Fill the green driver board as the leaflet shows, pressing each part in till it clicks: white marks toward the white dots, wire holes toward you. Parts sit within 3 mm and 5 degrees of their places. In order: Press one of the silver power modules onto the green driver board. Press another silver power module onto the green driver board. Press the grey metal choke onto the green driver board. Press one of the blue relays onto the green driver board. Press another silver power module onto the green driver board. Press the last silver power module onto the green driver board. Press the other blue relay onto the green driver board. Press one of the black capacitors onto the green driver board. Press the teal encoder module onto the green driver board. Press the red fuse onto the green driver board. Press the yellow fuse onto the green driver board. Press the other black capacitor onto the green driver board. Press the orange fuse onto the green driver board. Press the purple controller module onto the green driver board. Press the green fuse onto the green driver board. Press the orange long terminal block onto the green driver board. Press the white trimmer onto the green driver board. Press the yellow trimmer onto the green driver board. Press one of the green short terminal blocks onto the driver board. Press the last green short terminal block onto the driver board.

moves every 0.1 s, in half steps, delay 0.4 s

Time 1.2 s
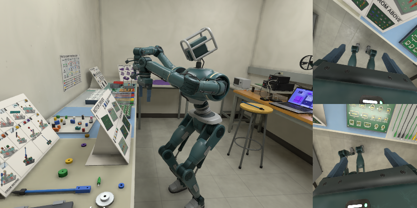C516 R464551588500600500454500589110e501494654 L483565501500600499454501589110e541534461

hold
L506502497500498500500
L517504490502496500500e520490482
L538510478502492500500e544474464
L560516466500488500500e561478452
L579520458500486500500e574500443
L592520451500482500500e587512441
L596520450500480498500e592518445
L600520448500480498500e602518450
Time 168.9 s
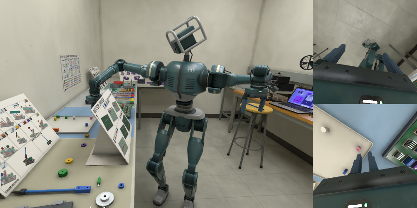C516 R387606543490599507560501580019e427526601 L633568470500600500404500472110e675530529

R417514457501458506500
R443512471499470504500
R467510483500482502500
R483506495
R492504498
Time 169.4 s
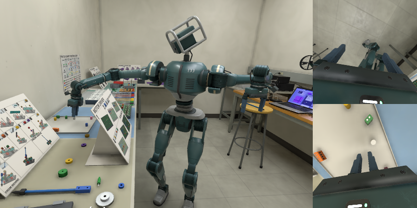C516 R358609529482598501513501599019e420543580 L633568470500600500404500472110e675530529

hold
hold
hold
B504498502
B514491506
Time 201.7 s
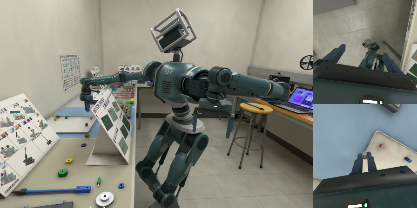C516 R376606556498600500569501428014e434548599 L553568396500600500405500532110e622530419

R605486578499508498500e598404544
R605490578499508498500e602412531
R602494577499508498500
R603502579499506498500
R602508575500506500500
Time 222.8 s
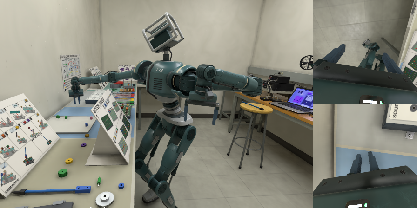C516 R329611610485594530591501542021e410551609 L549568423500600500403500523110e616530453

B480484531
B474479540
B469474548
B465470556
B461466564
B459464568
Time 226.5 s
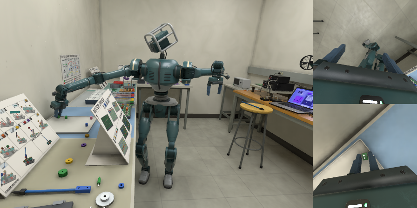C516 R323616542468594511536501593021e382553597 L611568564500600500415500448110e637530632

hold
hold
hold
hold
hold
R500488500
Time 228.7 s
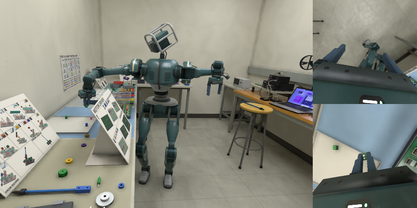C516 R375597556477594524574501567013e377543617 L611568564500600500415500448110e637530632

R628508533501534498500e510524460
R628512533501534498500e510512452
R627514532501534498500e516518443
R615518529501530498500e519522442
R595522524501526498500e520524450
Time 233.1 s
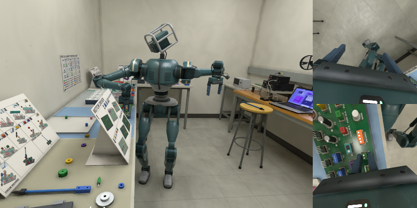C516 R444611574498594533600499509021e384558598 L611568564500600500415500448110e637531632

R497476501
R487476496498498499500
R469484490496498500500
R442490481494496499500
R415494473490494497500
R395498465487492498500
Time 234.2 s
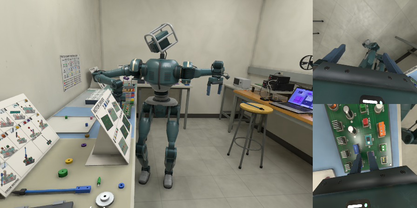C516 R429606570497596527599499513021e378548610 L611568564500600500415500448110e637531632

R378506459484490497500
R379508460486490498500
R381510461486490498500
R380512458486490498500
R380512458488490497500
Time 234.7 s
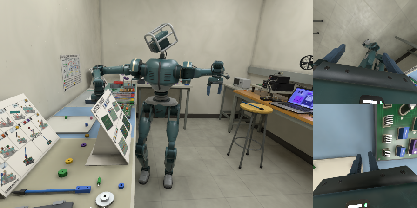C516 R393607558498599513597499523021e376539623 L611568564500600500415500448110e637531632

R382512459492490498500e505522449
R395514465496492500500
R415512470499492502500
R443514479
R467512486
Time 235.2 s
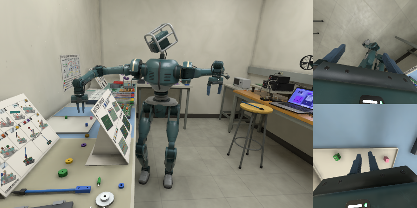C516 R360609548500600500595499531021e377541620 L611568564500600500415500448110e637531632

R488508492
R498504495500498500500
R499502497
hold
hold
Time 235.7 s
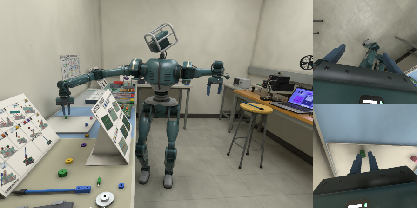C516 R340612542501600499593500536021e379547606 L611568564500600500415500448110e637531632

hold
hold
R498504499499500502500
R498510499
R498514499
R500516500
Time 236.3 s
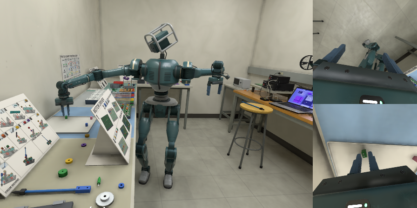C516 R339613542501600499593500537021e379547604 L611568564500600500415500448110e637531632

R500514500
R500508500
hold
R500500500
R500500500500500500486
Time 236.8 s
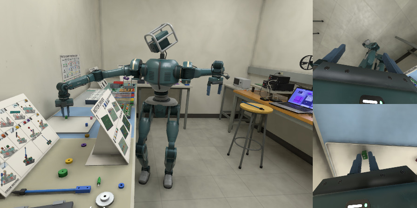C516 R339615541500600499593501537021e379548604 L611568564500600500415500448110e637531632

hold
hold
hold
hold
hold
R500488500
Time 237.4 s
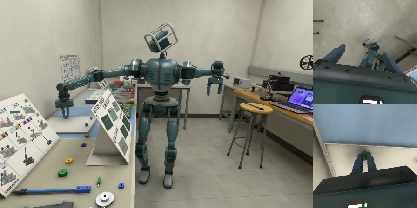C516 R339617541500600499593500537013e380548604 L611568564500600500415500448110e637531632

R502476501
R513468504500502500500
R532470507500504500500
R558474512500504500500
R586478519501506498500
R608480525501508498500
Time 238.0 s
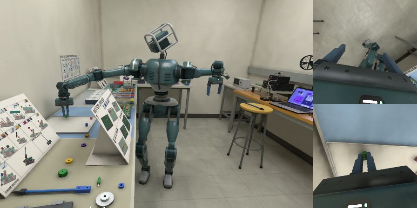C516 R339613542500600499593501537013e379547604 L611568564500600500415500448110e637531632

R618482526501510498500
R625486527501510498500
R625488527501510498500
R627490528501510498500
R625492527501510498500
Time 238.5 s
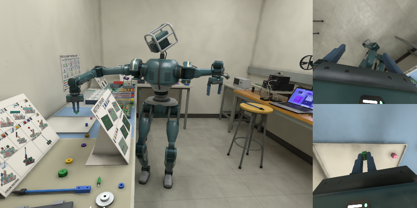C516 R360607546499600499595501531013e377542617 L611568564500600500415500448110e637531632

R627494526501510498500
R626496525501510498500
R625500527501510498500
R625502527501510498500
R626502525501508498500
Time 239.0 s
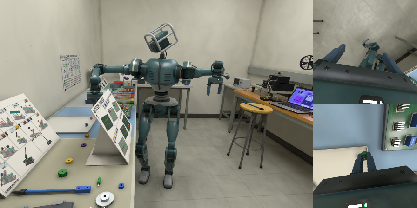C516 R394604552499600499597501523013e376537625 L611568564500600500415500448110e637531632

R623502526501508498500e511542435
R607504522500508500500e515542432
R589506518500508500500
R560508513
R534510508
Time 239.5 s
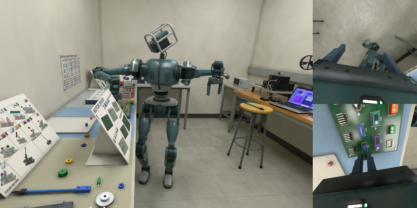C516 R427604559500600499599500514013e377544617 L611568564500600500415500448110e637531632

R516508503500502500500
R506504501
hold
hold
hold
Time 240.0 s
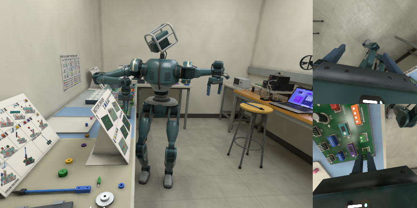C516 R445606563501600499600500510013e381553603 L611568564500600500415500448110e637530632

R500514500
R500526500
R500526500
R500518500
R500512500
R500512500
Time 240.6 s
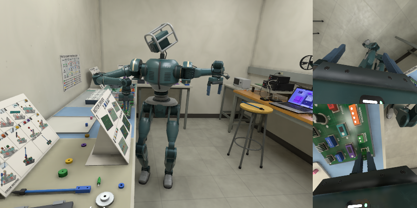C516 R445607563500600499600500509013e381554602 L611568564500600500415500448110e637530632

R500516500501500498500
R500518500
hold
hold
R500506500
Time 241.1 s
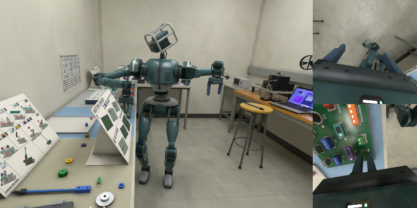C516 R445610563500600499600500509013e382555603 L611568564500600500415500448110e637530632

R500502500
hold
R500500500
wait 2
R502504501
R502508501
R500506500
R500504500500500500515
R500504500500500500509
hold
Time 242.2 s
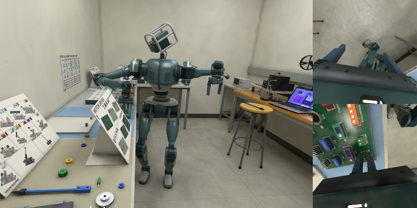C516 R445612563501600499600500509013e382556604 L611568564500600500415500448110e637530632

hold
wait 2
R500484500
R500466500500498500540
R503440499500490500540
R503424499500476500540
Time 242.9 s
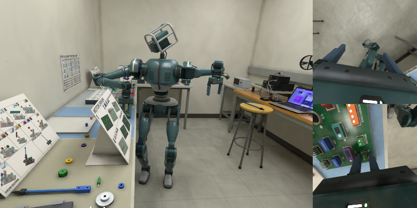C516 R445612563501600499600499509022e382556604 L611568564500600500415500448110e637530632

R504422497500454500540
R504432495502436501540
R507442495502420501540
R508452493500410500540
R508460493500406500537e505480476
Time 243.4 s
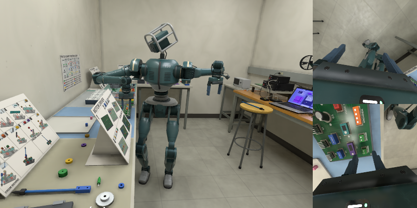C516 R446601563501600498598499518046e381552602 L611568564500600500415500448110e637530632

R508468493500404500500
R508476493500404500500
R508482493500406500500
R507490495500406500500
R507494495500408500500
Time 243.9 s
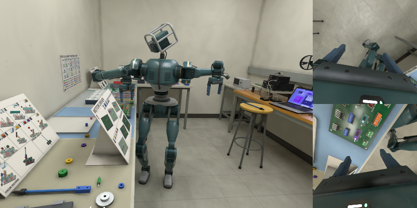C516 R447586561501600499561501579091e382547595 L611568564500600500415500448110e637530632

R507498495500418500500e503484490
R507500495500432500500e503482490
R504504497500454500500e499492497
R503506499500472500500
R500504500500488500500
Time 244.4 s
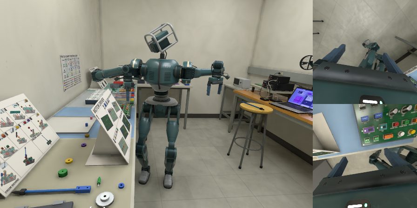C516 R449581560501600499478501598110e383546591 L611568564500600500415500448110e637530632

R500502500500494500500
hold
hold
hold
hold
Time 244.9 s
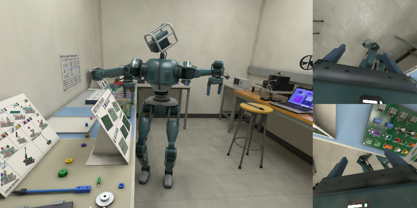C516 R450582559501600499443501582110e383544590 L611568564500600500415500448110e637530632

hold
hold
hold
hold
hold
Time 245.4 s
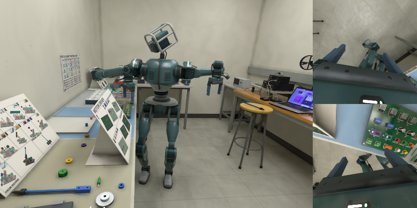C516 R450582559501600499442501581110e383544590 L611568564500600500415500448110e637530632

hold
hold
hold
hold
hold
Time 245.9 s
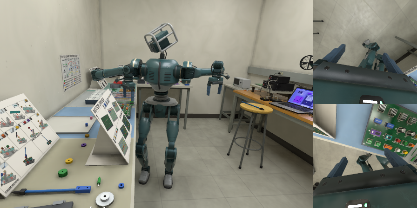C516 R450582559501600499442501581110e383544590 L611568564500600500415500448110e637530632

done
